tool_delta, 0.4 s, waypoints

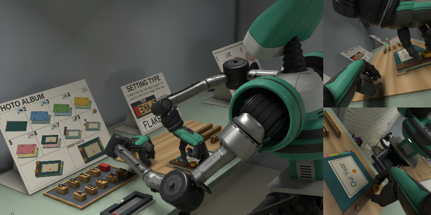R 108 701 1564, 1 100 -2, 98 -2 -21, 31, tips 15 24 125, 24 70 126, 7 70 125, -10 40 66, -22 39 60. L -41 716 1624, 33 86 40, -27 49 -83, 12, tips 15 -34 124, 21 -61 126, 4 -61 125, -12 -61 122, -28 -64 109. Base. Camera 1522, 0 31 95, 100 0 0

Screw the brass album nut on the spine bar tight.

R499496500500503456499t500500500m499500500r500500500l500500500 L499505507500501500520t497520503i500500500m500500500l500500500 B500500500
